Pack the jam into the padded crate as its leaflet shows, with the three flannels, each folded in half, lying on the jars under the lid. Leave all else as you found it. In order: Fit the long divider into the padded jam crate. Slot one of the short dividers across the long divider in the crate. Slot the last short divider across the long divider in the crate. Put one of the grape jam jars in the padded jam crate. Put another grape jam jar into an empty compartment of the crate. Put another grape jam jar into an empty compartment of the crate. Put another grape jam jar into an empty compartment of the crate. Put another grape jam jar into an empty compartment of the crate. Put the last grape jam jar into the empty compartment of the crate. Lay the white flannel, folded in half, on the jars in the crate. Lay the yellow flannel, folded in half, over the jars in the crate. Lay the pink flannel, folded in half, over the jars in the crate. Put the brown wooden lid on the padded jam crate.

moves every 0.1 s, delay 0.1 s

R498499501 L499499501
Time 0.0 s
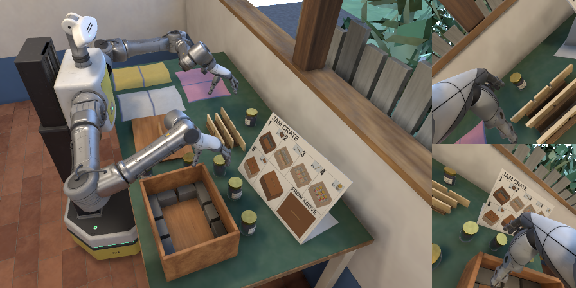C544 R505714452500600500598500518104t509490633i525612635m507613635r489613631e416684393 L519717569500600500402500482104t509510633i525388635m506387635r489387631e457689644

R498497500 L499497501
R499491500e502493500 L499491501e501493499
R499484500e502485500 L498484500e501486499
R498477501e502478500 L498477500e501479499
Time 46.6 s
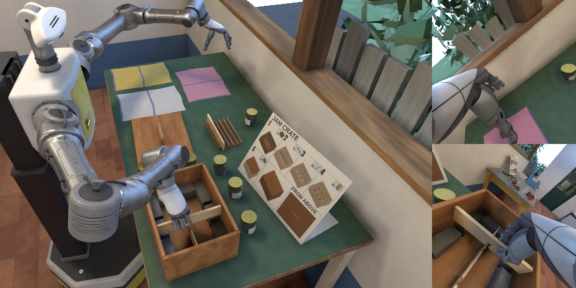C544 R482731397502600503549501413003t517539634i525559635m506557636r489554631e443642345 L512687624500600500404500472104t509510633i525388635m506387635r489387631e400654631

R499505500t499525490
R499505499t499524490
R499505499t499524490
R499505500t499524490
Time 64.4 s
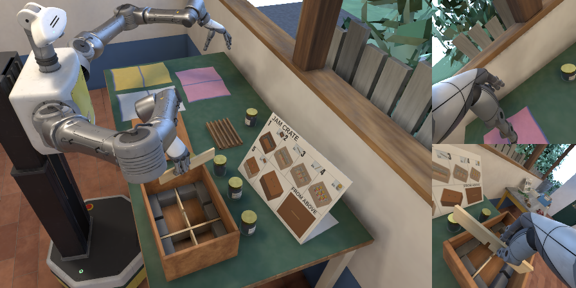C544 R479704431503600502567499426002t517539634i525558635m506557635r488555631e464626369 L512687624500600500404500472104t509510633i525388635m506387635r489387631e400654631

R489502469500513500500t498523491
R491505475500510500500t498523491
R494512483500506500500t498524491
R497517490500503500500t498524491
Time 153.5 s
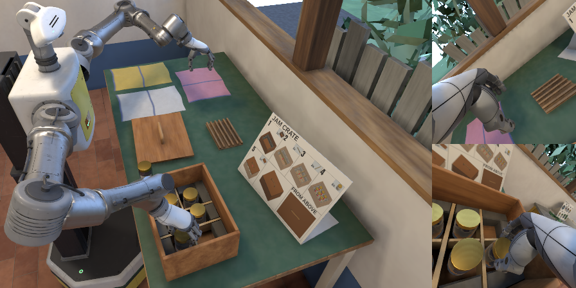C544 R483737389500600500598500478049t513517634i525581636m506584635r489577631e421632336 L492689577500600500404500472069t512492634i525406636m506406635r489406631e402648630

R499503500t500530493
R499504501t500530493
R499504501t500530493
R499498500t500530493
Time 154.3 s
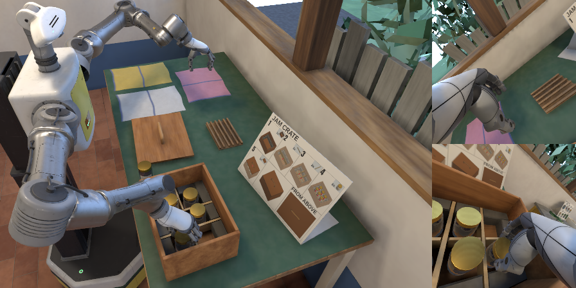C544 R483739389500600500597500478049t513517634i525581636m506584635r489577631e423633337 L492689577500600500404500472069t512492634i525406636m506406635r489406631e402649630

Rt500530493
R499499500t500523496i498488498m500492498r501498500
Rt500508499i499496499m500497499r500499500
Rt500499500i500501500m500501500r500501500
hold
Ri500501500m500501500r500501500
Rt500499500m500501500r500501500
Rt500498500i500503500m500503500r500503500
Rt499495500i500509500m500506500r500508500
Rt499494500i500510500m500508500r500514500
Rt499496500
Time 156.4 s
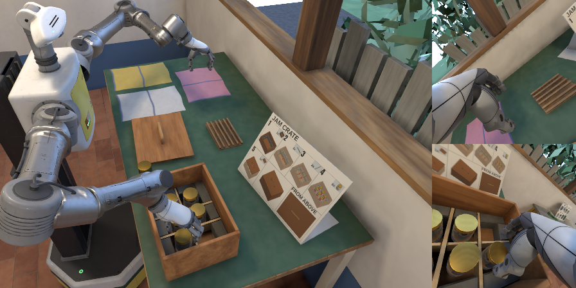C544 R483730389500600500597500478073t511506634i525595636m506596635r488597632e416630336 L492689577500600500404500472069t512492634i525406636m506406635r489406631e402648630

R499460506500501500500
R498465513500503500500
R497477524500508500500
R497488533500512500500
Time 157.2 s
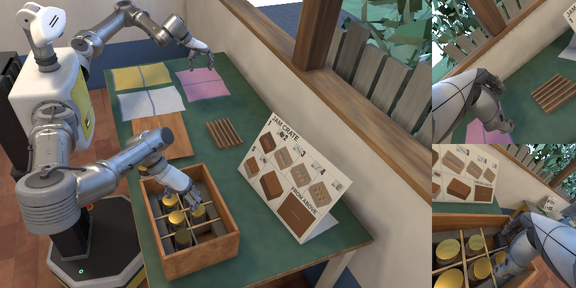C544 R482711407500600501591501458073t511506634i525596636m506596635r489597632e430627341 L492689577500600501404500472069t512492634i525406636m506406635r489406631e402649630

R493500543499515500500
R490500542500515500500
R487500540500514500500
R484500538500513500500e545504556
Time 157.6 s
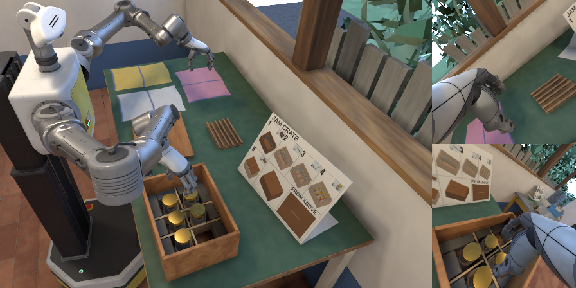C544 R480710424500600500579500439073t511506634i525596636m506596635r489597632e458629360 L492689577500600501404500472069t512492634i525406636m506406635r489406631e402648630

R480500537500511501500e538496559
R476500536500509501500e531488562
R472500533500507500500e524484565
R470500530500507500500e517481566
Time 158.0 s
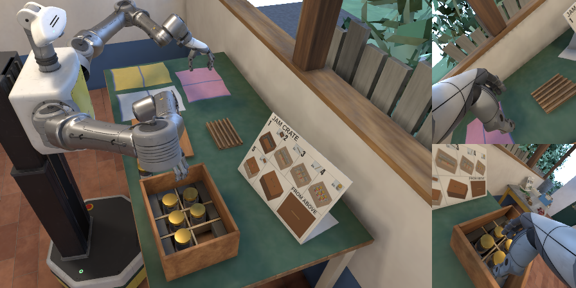C544 R472710440500600500568500427073t511506634i525596636m506596635r489597632e474627384 L492689577500600501404500472069t512492634i525406636m506406635r489406631e402648630

R468500528500507501500e511479565
R467500527500507501500e508487561
R466500527500506501500e508500556
R466500527500506501500e506507554
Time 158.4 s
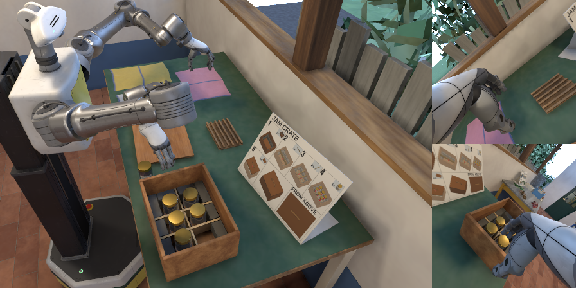C544 R460710453501600500560499420073t511506634i525596636m506596635r489597632e481620412 L492689577500600500404500472069t512492634i525406636m506406635r489406631e402648630

R467501526501507501500e503508550
R467502526501507501500
R469510524501506501500
R473520520501505501500
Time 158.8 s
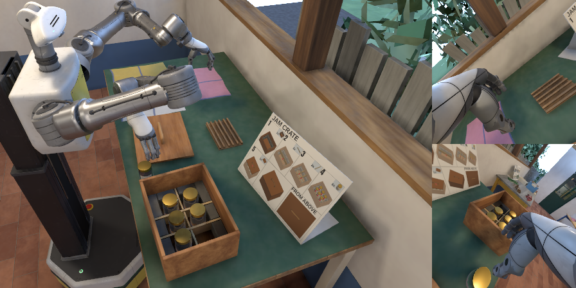C544 R446711464501600499552499415073t511506634i525596636m506596635r489597632e482623435 L492689577500600500404500472069t512492634i525406636m506406635r489406631e402648630

R483530512
R493535504500501501500
R498536500
R499533499
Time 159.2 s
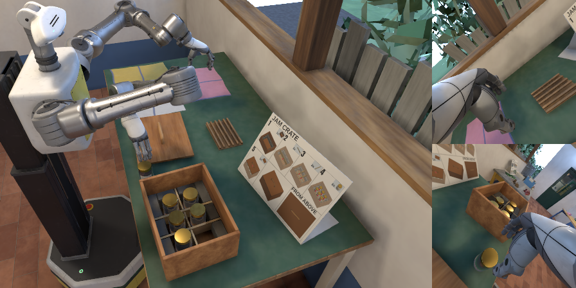C544 R439722471500600499548499412073t511506634i525596636m506596635r489597632e482634450 L492689577500600500404500472069t512492634i525406636m506406635r489406631e402648630

R498529499501500500500
R498525499
R499521499
R500518499
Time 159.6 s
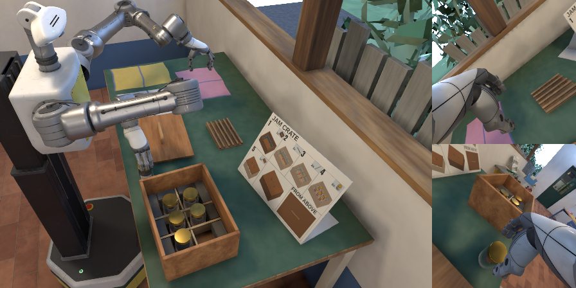C544 R439735471500600499548500412073t511506634i525596636m506596635r489597632e483645453 L492689577500600500404500472069t512492634i525406636m506406635r489406631e402648630

R499514499
R499509499
R499505499
hold
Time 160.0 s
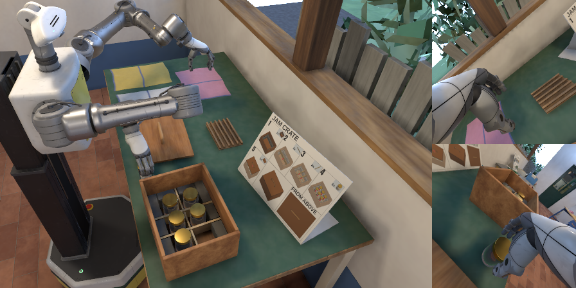C544 R439741471500600500548500412073t511506634i525596636m506596635r489597632e483650454 L492689577500600500404500472069t512492634i525406636m506406635r489406631e402648630

hold
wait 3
R500499498
hold
R499500498
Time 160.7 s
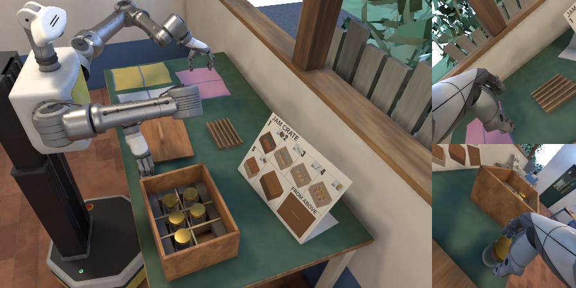C544 R439742471500600500548500412073t511506634i525596636m506596635r489597632e483651454 L492689577500600500404500472069t512492634i525406636m506406635r489406631e402648630

hold
hold
Rt500501500m500498500r500499500
Rt501504500i500497500m500495500r500496500
hold
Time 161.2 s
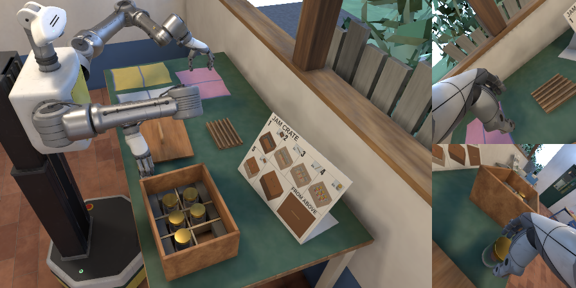C544 R439742470500600500548500412073t511506634i525595636m506595635r489596632e483651454 L492689577500600500404500472069t512492634i525406636m506406635r489406631e402648630

Rt501504500i500496500m500495500r500495500
Rt501504500i500496500m500495500r500495500
Rt501504500i500496500m500495500r500495500
Rt501504500i500496500m500495500r500495500
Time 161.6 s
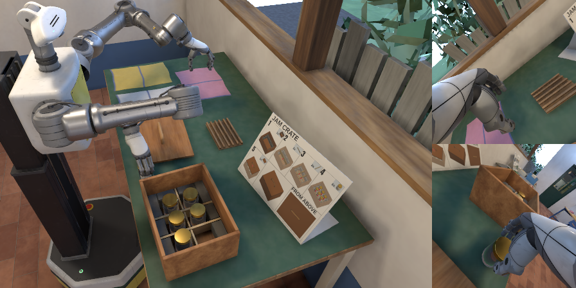C544 R439742470500600500548500412062t512512634i525590636m506588635r489590632e483651454 L492689577500600500404500472069t512492634i525406636m506406635r489406631e402648630

Rt501504500i500495500m500495500r500495500
Rt501504500i500495500m501500500r500495500
Rt501504500i500495500m500501500r500495500
Rt500499500i500494500r500495500
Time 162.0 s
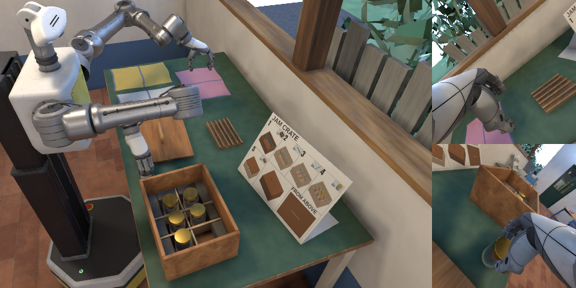C544 R439742470500600500548500412054t513515634i525585636m507586635r489584632e483651454 L492689577500600500404500472069t512492634i525406636m506406635r489406631e402648630

Ri500498500r500494500
Rt501510499i499494499m500496499r500498500
Rt502522497i499488498m500493499
Rt502530493i498484496m500491498
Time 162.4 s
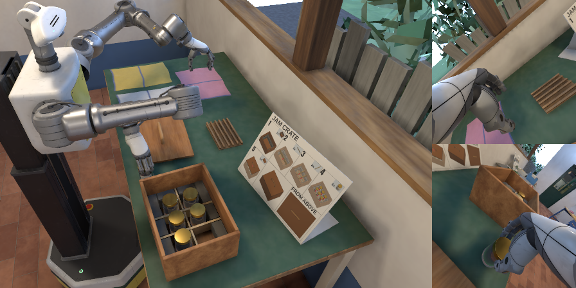C544 R439742470500600500548500412052t513516634i525583636m506586635r489579632e483651454 L492689577500600500404500472069t512492634i525406636m506406635r489406631e402648630

Rt502528494i498484497
Rt502529493i498482496m500490498r500498500
Rt502528494i498481496m500489498
Rt502529493
Rt502529493r500495499
Rt502529493
R499498499t502529493
R499492499t502529493
R499485499t502529493i499482496e501485497
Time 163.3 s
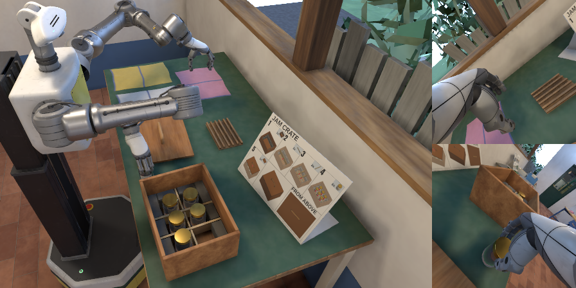C544 R439742470500600500548500412050t513518634i525582635m506585635r488578632e483651454 L492689577500600500404500472069t512492634i525406636m506406635r489406631e402648630

R499476499t501529493e500477496
R499468499t501529493
R499463499t501529493r500497499
R499460499t501529493
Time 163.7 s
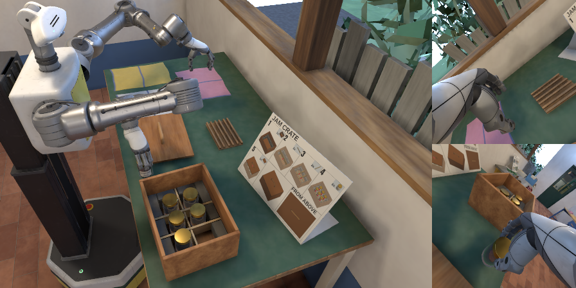C544 R439733470500600500548500412049t513518634i526582635m507585635r488578631e483642452 L492689577500600500404500472069t512492634i525406636m506406635r489406631e402648630

R500460499t501529493
R499460499t501529493
R499460499t501529493
R500460498t501530493e491459484
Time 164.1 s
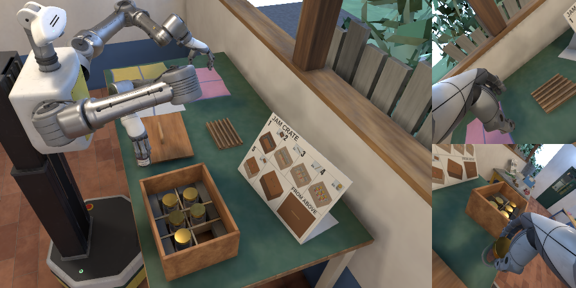C544 R439716470500600500548500412049t513518634i526582635m507585635r488577631e482629448 L492689577500600500404500472069t512492634i525406636m506406635r489406631e402648630

R503460495t501530493e487452479
R507463492t501529493e489460472
R515472485500497500500t501530493e495477461
R524483479500494500500t501530493e498487453
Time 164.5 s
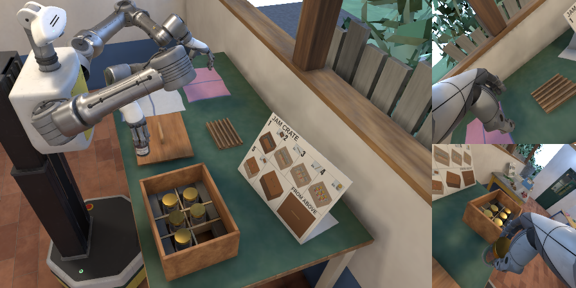C544 R440700469500600500548500412049t513518634i526582635m507585635r488577631e477611439 L492689577500600500404500472069t512492634i525406636m506406635r489406631e402648630

R529492474500493500500t501530493r501497500e494485451
R530497473500494500500t501530493e491485452
R529498474500494499500t501530493e493493452
R529499474500494499500t501530493r500499499e493501451
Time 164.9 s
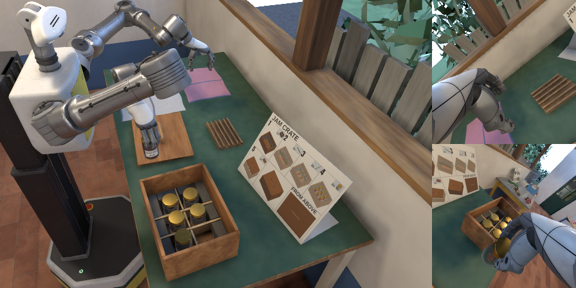C544 R452696459499600500556501417049t513518634i526582635m507585635r489577632e475605419 L492689577500600500404500472069t512492634i525406636m506406635r489406631e402648630

R530499473500494499500t501530493
R530500473500494499500t501530493
R530499473500493499500t501529493r501497500
R529499472500493499500t501529493
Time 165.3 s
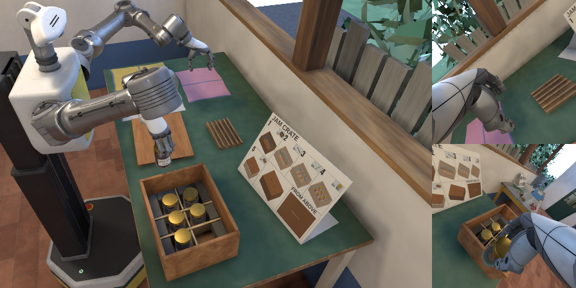C544 R464696448499600500563501422049t513518634i526582635m507585635r488578631e471606397 L492689577500600500404500472069t512492634i525406636m506406635r489406631e401648630

R527499471500494499500t501529493
R527499471499494499500t501530493e479505459
R526499470499491499500t501530493r500498499e475505459
R525498470500489498500t501530493
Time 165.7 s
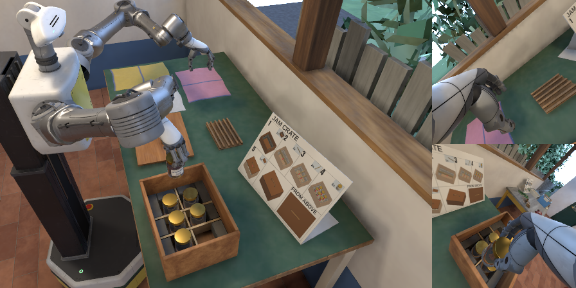C544 R476696436499600500570501429049t513518634i526582635m507585635r489577632e462609378 L492689577500600500404500472069t512492634i525406636m506406635r489406631e401648630

R523498468501488498500t501530493
R522499467500487499500t501530493r500497499
R520499466500486499500t501530493
R520499466500486499500t501530493
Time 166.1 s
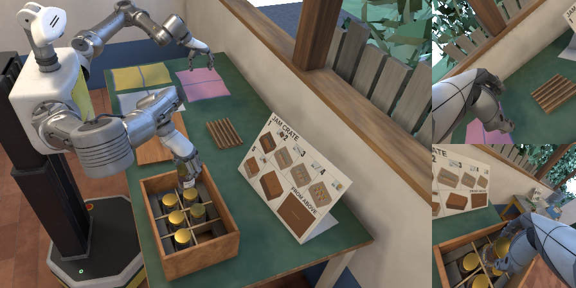C544 R486696423499600500582501442049t513518634i526582635m507585635r489577631e448613359 L492689577500600500404500472069t512492634i525406636m506406635r489406631e401648630

R519498466500486499500t501530493r501498500
R519498466500486499500t501530493
R518500467500486499500t501530493
R517503469500487499500t501530493r500497499
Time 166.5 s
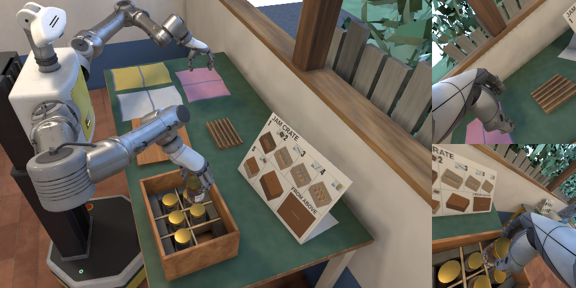C544 R494696409499600500592501460049t513518634i526582635m507585635r489578631e431619345 L492689577500600500404500472069t512492634i525406636m506406635r489406631e401648630

R515511474500489499500t501530493
R512519480500492499500t501530493
R507527488500495499500t501530493
R503531495t501530493
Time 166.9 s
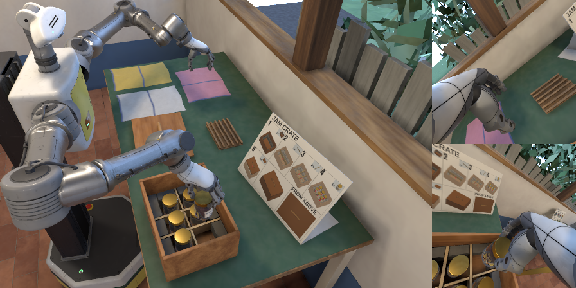C544 R501700397499600500597500476049t513518634i526582635m507585635r489577631e422623339 L492689577500600500404500472069t512492634i525406636m506406635r489406631e402649630

R500531499t501530493r501498500
R499528501t501530493
R498524501t500530493
R498520501t500530493r500497499e514501506
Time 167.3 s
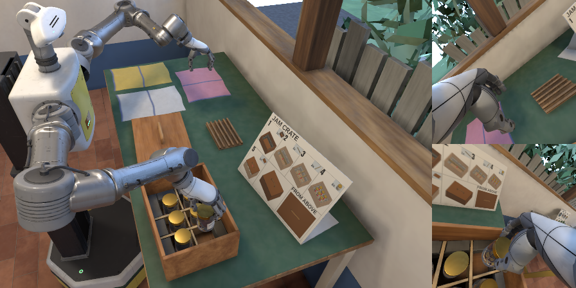C544 R502714396500600500597500477049t513518634i526582635m507585635r489578631e426626340 L492689577500600500404500472069t512492634i525406636m506406635r489406631e402648630

R499516500t500530493
R500512501500500500500t500530493
R498509500t500530493
R499504500t500530493
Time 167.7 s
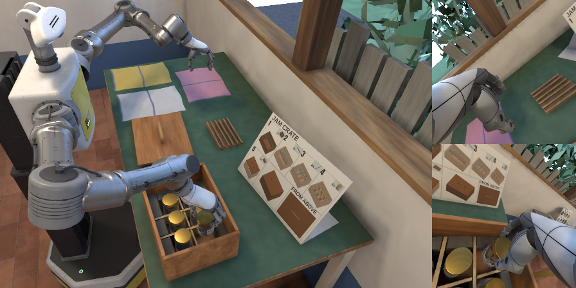C544 R502722396500600500597500478049t513518634i526582635m507585635r489577631e431626342 L492689577500600500404500472069t512492634i525406636m506406635r489406631e402648630

Rt500530493
Rt500530493r501498500
Rt500530493
Rt500530493
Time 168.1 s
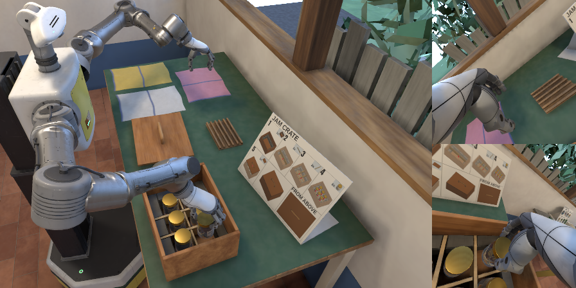C544 R502723396500600500597500477049t513518634i526582635m507585635r489577631e431627342 L492689577500600500404500472069t512492634i525406636m506406635r489406631e401648630

Rt500530493r500497499
Rt500530493
R498498501t500530493
R498498502t500530493
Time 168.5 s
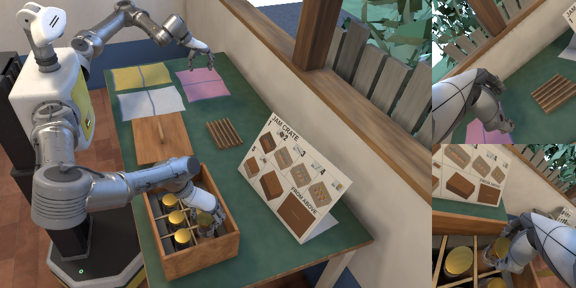C544 R502723396500600500597500477049t513518634i526582635m507585635r489577631e432627342 L492689577500600500404500472069t512492634i525406636m506406635r489406631e402648630

Rt500530493r501498500
Rt500530493
Rt500530493
Rt500530493r500497499
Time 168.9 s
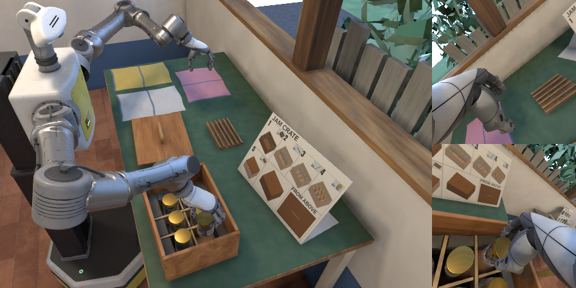C544 R502723396500600500597500477049t513518634i526582635m507585635r489578631e432627342 L492689577500600500404500472069t512492634i525406636m506406635r489406631e402648630

R499502500t500530493
R499508500t500530493i497482497
R499513501t500530493
R499515501t500530493r501498500
R498515500t500530493i498482496
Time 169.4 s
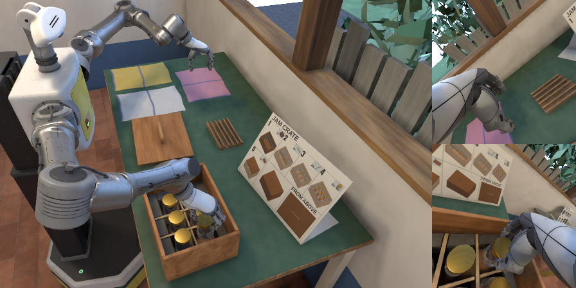C544 R502727396500600500597500477049t513518634i525582636m507585635r489577631e434628343 L492689577500600500404500472069t512492634i525406636m506406635r489406631e402648630

R498514500t500530493
R498512500t500530493r500497500
R499508501t500530493
R499505500t500530493r500498500
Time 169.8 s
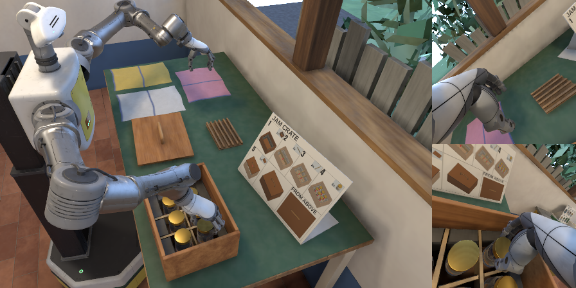C544 R502734396500600500597500477049t513518634i526582636m507585635r489578632e437630344 L492689577500600500404500472069t512492634i525406636m506406635r489406631e402648630

Rt500530493r501499500
Rt500530493
Rt500530493
Rt500530493
R499499501t500530493
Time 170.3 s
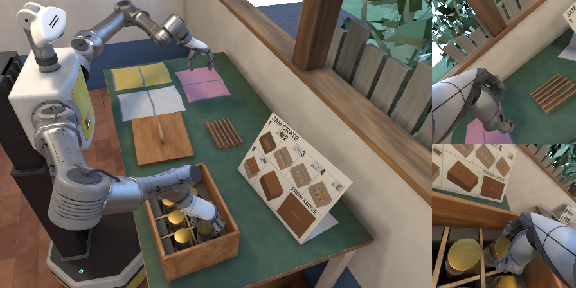C544 R502735396500600500597500477049t513518634i526582636m507585635r489578632e438631345 L492689577500600500404500472069t512492634i525406636m506406635r489406631e401648630

R499501501t500530493
R499503500t500530493
R499504500t500530493
R499504500t500530493
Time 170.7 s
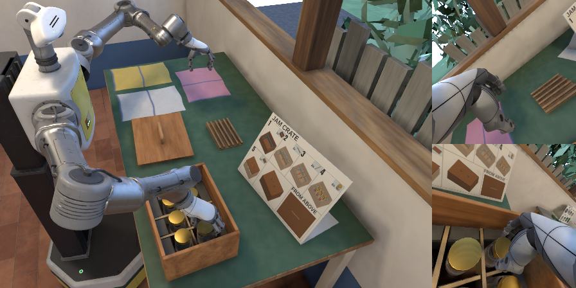C544 R502737396500600500597500477049t513518634i526582636m507585635r489578632e439631345 L492689577500600500404500472069t512492634i525406636m506406635r489406631e401648630

R499504500t500530493
R499504501t500530493
R499504501t500530493
R499503500t500530492
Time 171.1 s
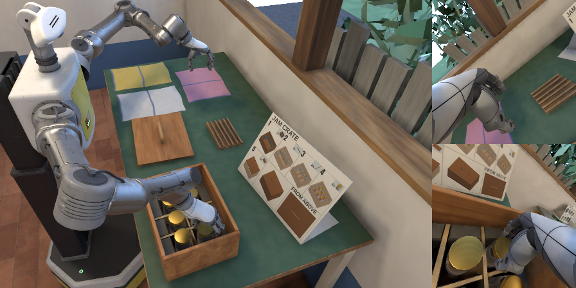C544 R502739397500600500597500477049t513518634i526582636m507585635r489578632e440632345 L492689577500600500404500472069t512492634i525406636m506406635r489406631e401648630

R499498500t500530492i498483496
Rt500530492
Rt500530493
Rt500530493
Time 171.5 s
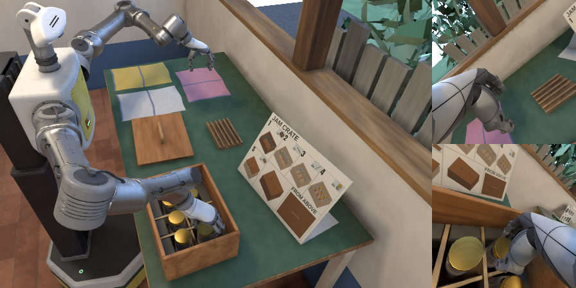C544 R502739397500600500597500478049t513517634i526582636m507585635r489578632e441632345 L492689577500600500404500472069t512492634i525406636m506406635r489406631e402649630

Rt500530493
Rt500530493
R499499500t500517498i499490499m500494499r500499500
Rt500502500i500499500m500499500r500499500
Rt500499500i500501500m500501500r500501500
hold
Ri500501500m500501500r500502500
